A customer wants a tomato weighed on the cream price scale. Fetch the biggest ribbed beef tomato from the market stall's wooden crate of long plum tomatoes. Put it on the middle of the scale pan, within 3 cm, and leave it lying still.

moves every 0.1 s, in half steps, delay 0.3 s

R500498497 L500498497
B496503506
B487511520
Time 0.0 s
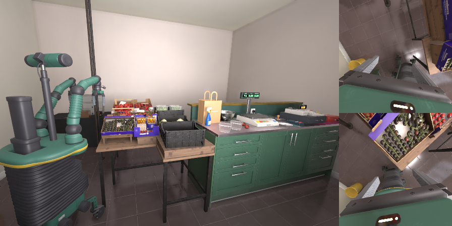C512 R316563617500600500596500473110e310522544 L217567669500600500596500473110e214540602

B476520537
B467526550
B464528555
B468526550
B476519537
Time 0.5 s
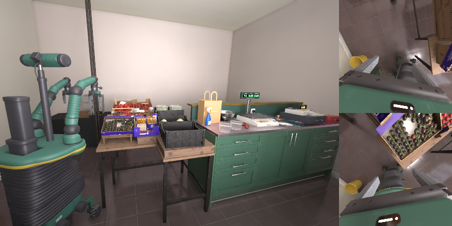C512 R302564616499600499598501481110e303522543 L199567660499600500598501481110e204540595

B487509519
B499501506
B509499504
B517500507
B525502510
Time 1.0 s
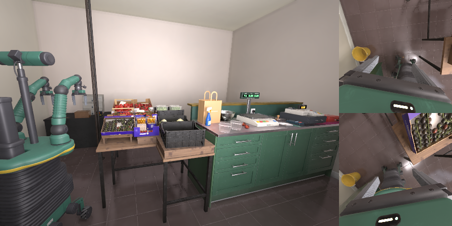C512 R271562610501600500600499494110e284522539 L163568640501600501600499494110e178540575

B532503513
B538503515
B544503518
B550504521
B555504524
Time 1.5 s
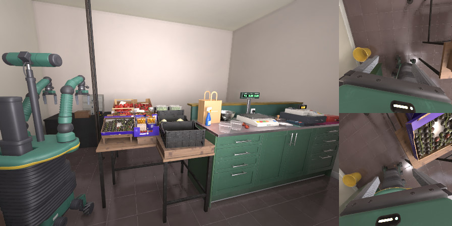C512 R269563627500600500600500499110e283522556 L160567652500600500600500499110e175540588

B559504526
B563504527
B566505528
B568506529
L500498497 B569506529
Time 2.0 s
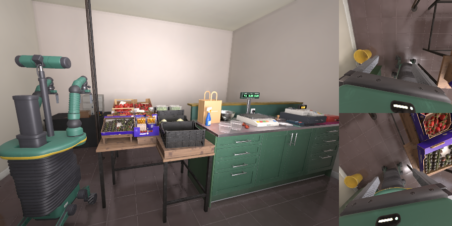C512 R258563658500600500600500507110e278522583 L147567673500600500600500507110e168540607

B569505529
B568505530
B567505529
B565505528
B562505527
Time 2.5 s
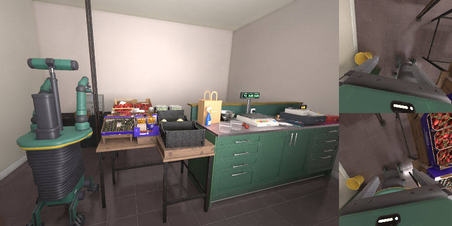C512 R236563702500600500598500519110e265522634 L124567703500600500598500519110e153540642

B558505525
B554504523
B548503521
B542503518
B536502515
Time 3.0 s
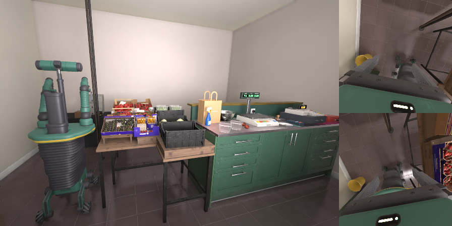C512 R217563732500600499596500528110e253522664 L105567723500600500596500528110e140540663

B529502512
B522501509
B515501506
B507500503
hold
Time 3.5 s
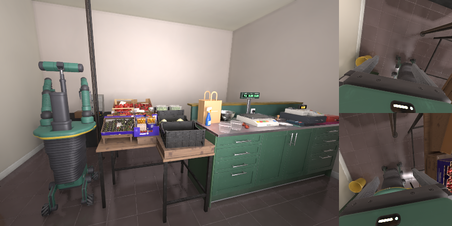C512 R202563751500600499594500534110e242522687 L091568735500600500594500534110e130540678

hold
hold
hold
hold
hold
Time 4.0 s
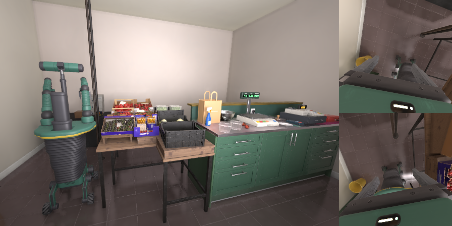C512 R201563753500600500594500535110e240522691 L090567736500600500594500535110e128540681

hold
R516498502
R531502509501500499500
R555504517503498497500
R577506523503498497500
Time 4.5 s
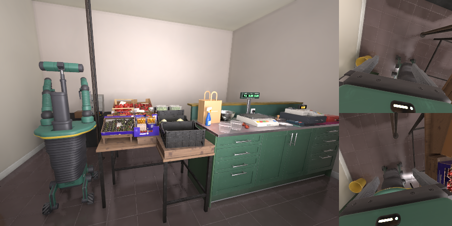C512 R201563753500600500594500535110e240522691 L090567737500600500594500535110e128540681

R594508529503498497500
R602510532503498494500
R604512534504498493500
R605510535506498494500
R605510535504498496500
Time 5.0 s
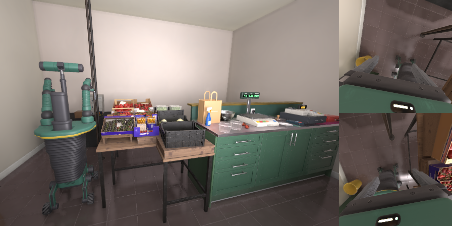C512 R219565759502600502593497536110e243521688 L090567737500600500594500535110e128540681

R607510534503498494500
R605510535504496493500
R604510534504496493500
R604510534506498494500
R604510534506498494500
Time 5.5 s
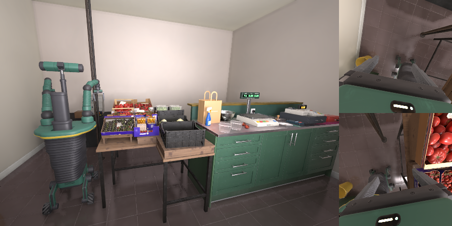C512 R249569770507600505592491539110e248522691 L090567737500600500594500535110e128540681

R604510534506498494500
R602512535503498494500
R600522535503498494500
R594534535504498496500
R580546529
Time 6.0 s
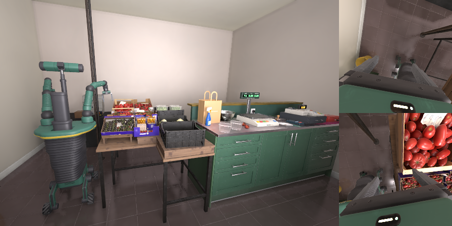C512 R274572778511599509590487541110e252523697 L090567737500600500594500535110e128540681

R563550523
R541540517
R525526512
R511510503
hold
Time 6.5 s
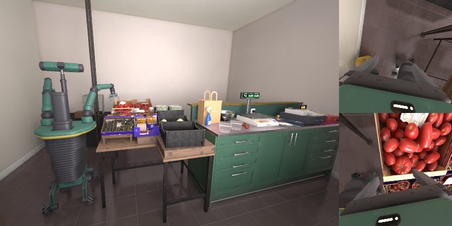C512 R295583786512599510590485541110e258528707 L090567737500600500594500535110e128540681

R500496497
hold
hold
hold
R499494496
R497494494
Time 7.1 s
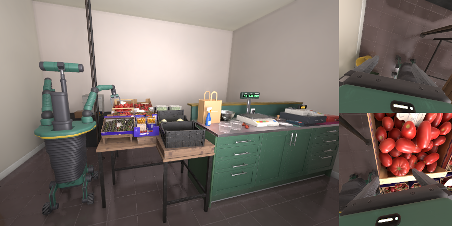C512 R298586788513599511590484541110e259529709 L090567737500600500594500535110e128540681

hold
hold
hold
R504506502
R510516504
R520532509501502499500
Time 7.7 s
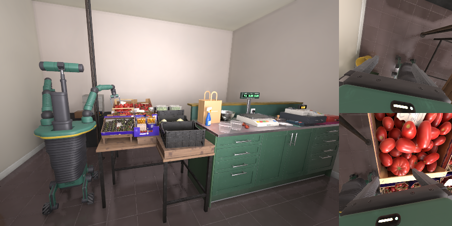C512 R298586787513599511590484541110e259529708 L090567737500600500594500535110e128540681

R525544512
R524550513
R521552510
R514550506
R508548503
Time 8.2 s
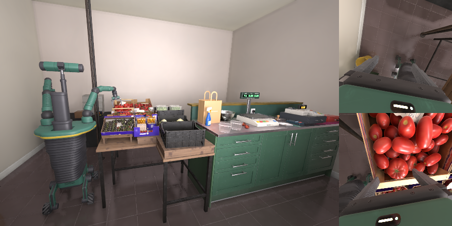C512 R302594790513599511590483541110e260530711 L090567737500600500594500535110e128540681

R506544503
R503538503
R501528501
R503518500
R501508499
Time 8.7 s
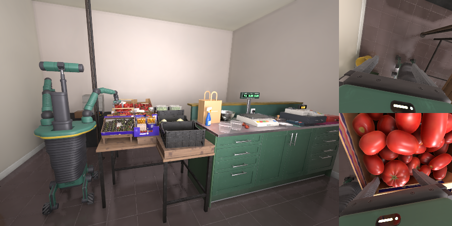C512 R305608792513598511590483540110e262533714 L090567737500600500594500535110e128540681

hold
hold
R500496497500500500496
R500498497
hold
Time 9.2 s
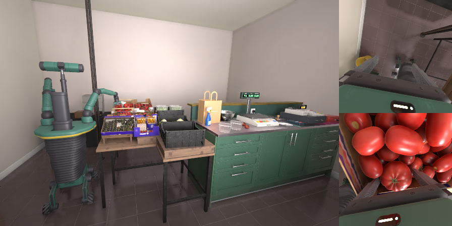C512 R306612793513598511590483540110e262533715 L090567737500600500594500535110e128540681

R499498499500500500496
hold
R500496497500500500496
R500496497
R500496497500500500496
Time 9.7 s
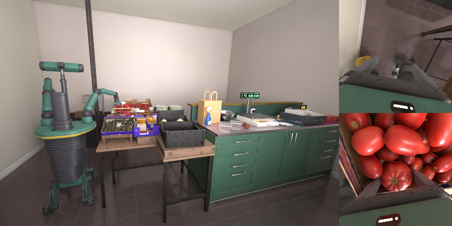C512 R306612793513599511590483540102e263534715 L090567737500600500594500535110e128540681

hold
R497496497500500500496
R497496497
hold
R499496499500500500496
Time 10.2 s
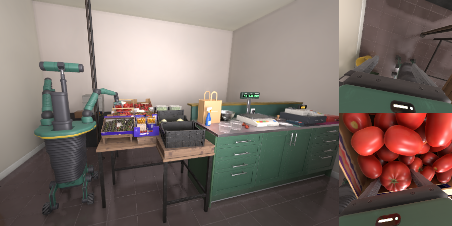C512 R306612793513599511590484541094e263534715 L090567737500600500594500535110e128540681

hold
R499496499501500499496
hold
R500496497500500500496
hold
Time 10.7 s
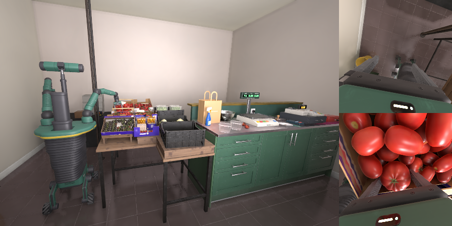C512 R306612793513599511590484541090e263534716 L090567737500600500594500535110e128540681

R500496497500500500506
hold
R499494499506502500500
R501490501510502502506
R506484503515500505500
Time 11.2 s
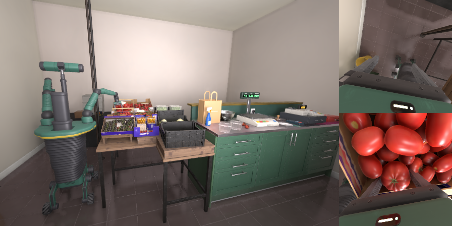C512 R306612793513599511590484541088e263534716 L090567737500600500594500535110e128540681

R507478504518500505500
R508474506521500505500
R507472507521500505500
R505468509521500505506
R507462510521500505500
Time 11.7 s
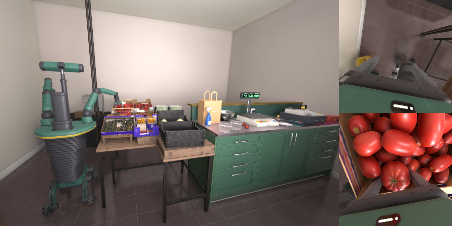C512 R307610794510597522591482538087e263531711 L090567737500600500594500535110e128540681

R505454511521500505500
R504442513517500503500
R500430503501500501500
R496420487486500497500
R488426459479500495500
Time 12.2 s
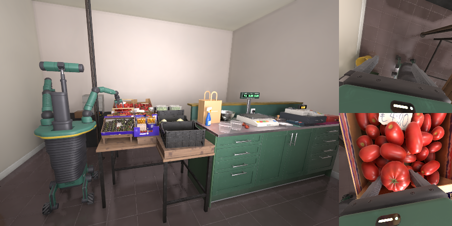C512 R309601798506591540592479534087e264528704 L090567737500600500594500535110e128540681

R482440429477500497500
R475454405479500501500
R473464393482500504500
R470472390484500504500
R469476392484498504500
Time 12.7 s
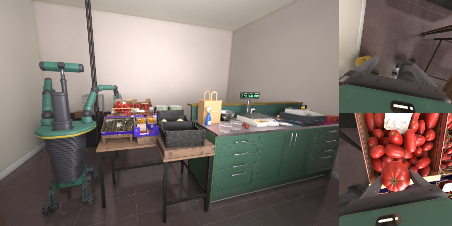C512 R307584789508596528591482537087e263527703 L090567737500600500594500535110e128540681

R469476392483498505500
R470474390483500505500
R470474390484500504500
R470474393484500504500
R473476402484500504500
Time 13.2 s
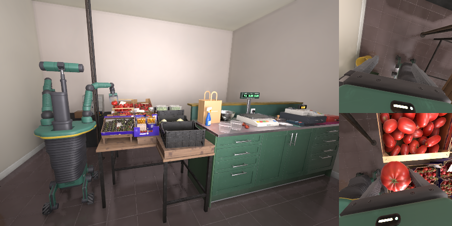C512 R299578761504599515591490540087e257521686 L090567737500600500594500535110e128540681

R478480413487500504500
R482484434490500504500
R488488456491500503500
R495494477
hold
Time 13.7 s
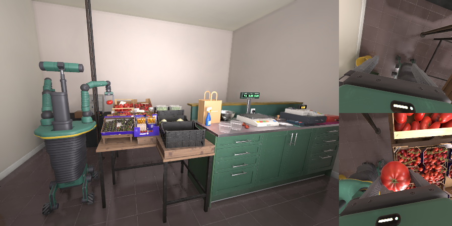C512 R292573737501600504592498540087e251519670 L090567737500600500594500535110e128540681

hold
hold
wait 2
B498500500
B490501501
R500494494 B479503502
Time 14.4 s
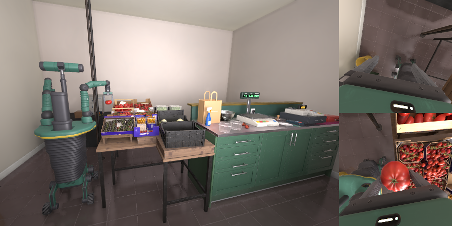C512 R291572733500600500592499540087e250519668 L090567737500600500594500535110e128540681

B469504503
B460505504
B451506505
B445507506
B440507507
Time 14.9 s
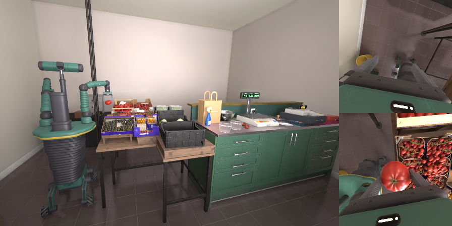C512 R293572726500600500591500541087e252519659 L092567729500600500594500535110e129540673

B437507507
B435507507
B436508507
B438508506
B442507506
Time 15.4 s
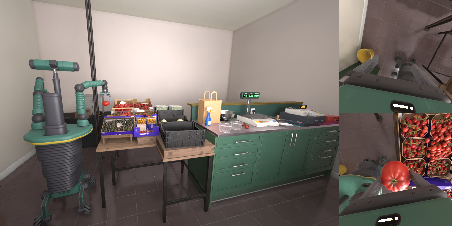C512 R298572697501600500590499543087e259519630 L097567695500600500593500538110e136540640

B448506506
B455505505
B464504503
B474503502
B484502502
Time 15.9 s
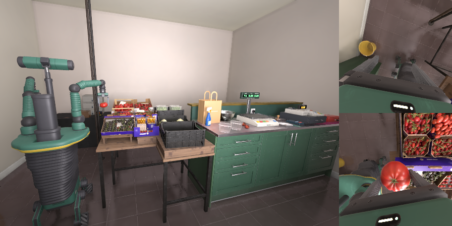C512 R305572666500600501589499545087e267519599 L104567659500600500592500540110e144540606

hold
B498500501
B495500503
B491499505
B487498507
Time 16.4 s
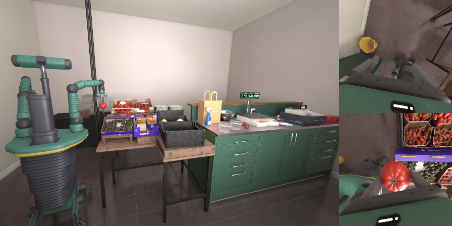C512 R308572654500600501589499546087e271519587 L107567645500600501591500541110e148540593

L503494492 B483497509
B480497511
B477496513
B473496515
B469495517
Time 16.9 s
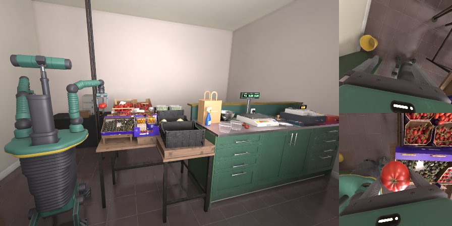C512 R309572651500600501588499548087e274519581 L108567637500600500590500543110e151540583

B466495519
B463494520
B460494522
B457493524
B454492526
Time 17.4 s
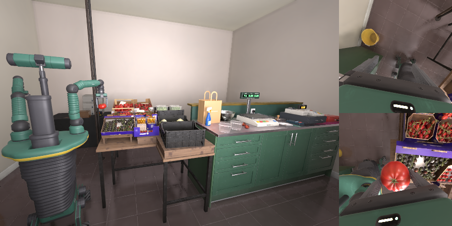C512 R312572643501600500585499553087e280519572 L112567617500600500588500548110e157540568

B451492527
B448492528
B446491530
B444490531
B441490532
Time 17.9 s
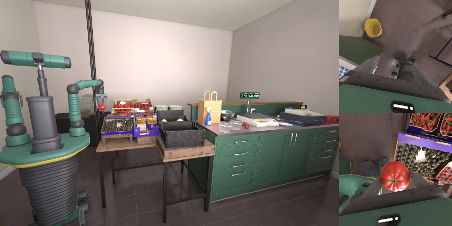C512 R317572630501600500579499561087e293519556 L121568585500600500583500556110e171540540

B439490534
B438489535
B436489536
B434488536
B432488537
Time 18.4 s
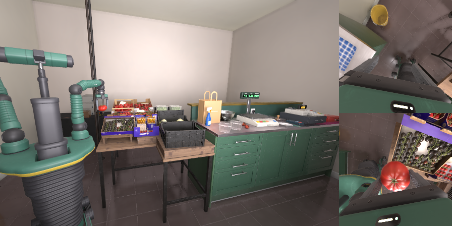C512 R327572613500600500571499570087e312519537 L137568545500600500575500566110e192540507

B431488538
B430488539
B429487540
B428487540
B428487540
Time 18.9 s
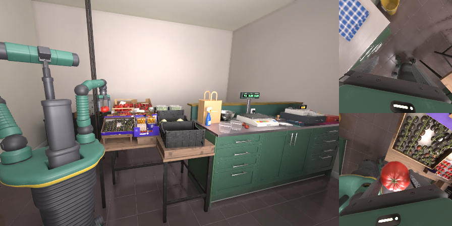C512 R342572594500600501559499581087e342519515 L166567497500600500564500577110e229540464

B427487540
B427487540
B427487540
B427487541
B427487541
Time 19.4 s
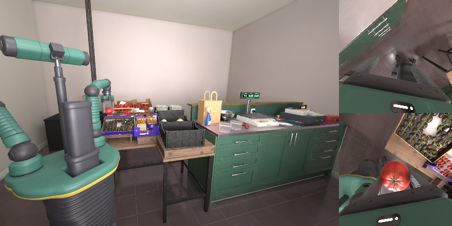C512 R357572579500600501547499588087e365519503 L196568458500600500552500585110e260540438

B428488540
B429488539
B430487539
B430487539
B431488538
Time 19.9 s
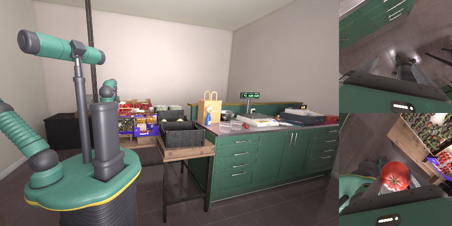C512 R377572565500600501533499595087e397519491 L237567420500600500538500592110e303540411

B433489537
B435489536
B437489535
B438489534
B440490533
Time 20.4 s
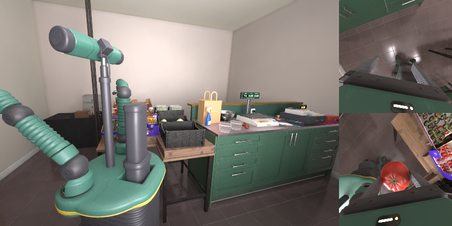C512 R398572555500600501518499598087e428519485 L281567391500600500524500597110e348540391

B443490532
B445490530
B447491529
B450492528
B453492526
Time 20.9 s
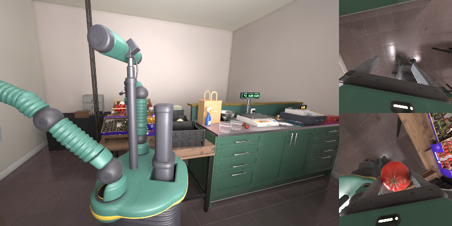C512 R418572549500600501504499600087e461519484 L327567370500600500510500600110e396540379

B455493525
B458494523
B461494521
B465494520
B468495518
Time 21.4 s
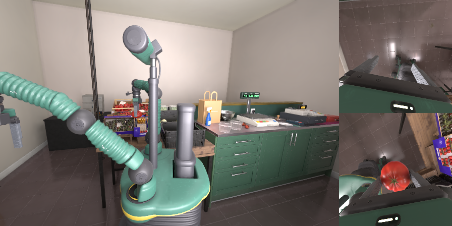C512 R434572546500600501494499600087e483519485 L361567359500600500499500600110e429540374

B471495516
B475496514
B478497512
B481497510
B485498508
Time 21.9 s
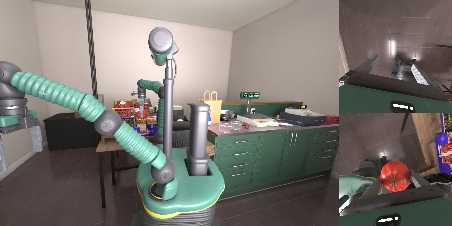C512 R445572545500600501486499599087e497519488 L385567353500600500492500600110e450540374

B489498506
B493499504
B496499502
hold
hold
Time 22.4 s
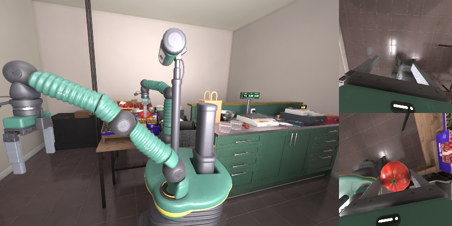C512 R450572545500600501483499599087e502519489 L396567351500600500489500599110e459540374

hold
B499500500
B497499500
B493498500
B489497500
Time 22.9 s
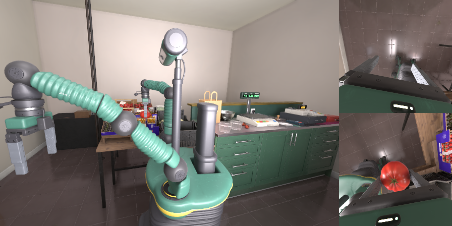C512 R450572545500600501483499599087e503519489 L397567351500600500489500599110e460540374

B485497499
B482496499
B479495499
B475494499
B471493499
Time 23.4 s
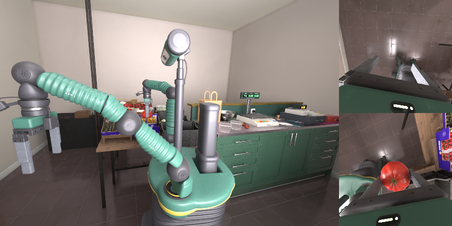C512 R454572547500600501483499599087e508519491 L402567353500600500489500599110e465540376

B468492499
B465491499
B462491498
B459490498
B456489498
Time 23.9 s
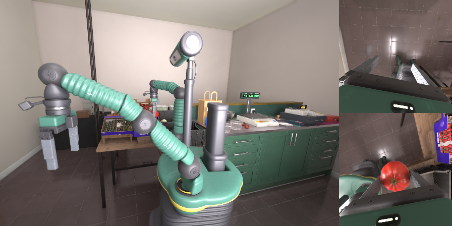C512 R469572552500600501484499599087e522519496 L415567358500600500489500599110e479540381

B453488498
B450488498
B448488498
B445487498
B443486498
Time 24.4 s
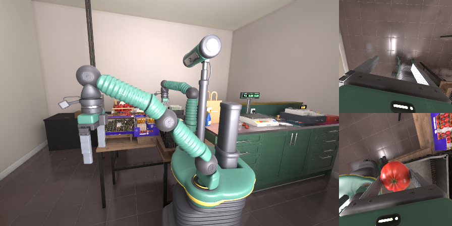C512 R493572561500600501484499599087e545519505 L438568367500600500490500600110e501540390

B441485498
B439485497
B437485497
B435484497
B433484497
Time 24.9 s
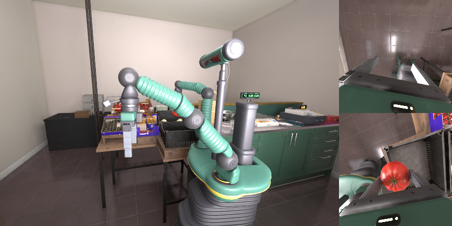C512 R524572572500600501485499599087e576519515 L467567379500600500491500600110e531540401

B432484498
B431483498
B430483497
B429483497
B429483497
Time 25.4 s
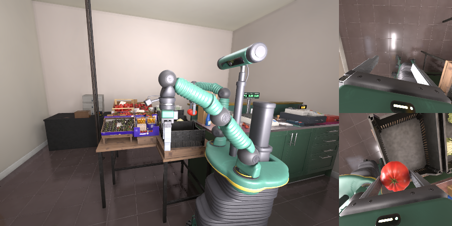C512 R561572585500600501486499599087e612519527 L502567392500600500492500600110e566540413

B429482497
B428482497
B427483497
B428483497
B429483497
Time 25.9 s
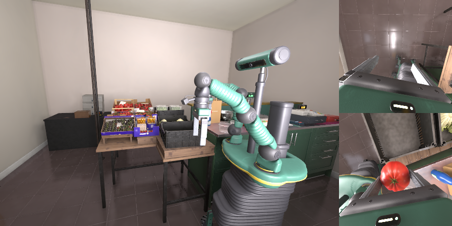C512 R601572598500600501487499599087e652519540 L540567406500600500493500600110e604540427

B429483497
B429483497
B430483497
B431483497
B433483498
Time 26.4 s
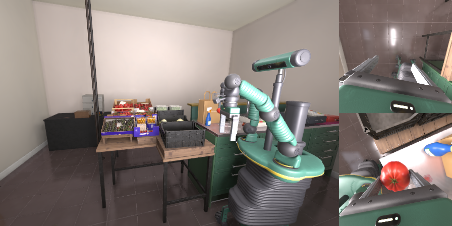C512 R641572611500600501488499599087e692519553 L578567420500600500494500600110e642540440

B434484498
B435485497
B437485497
B439485498
B441485498
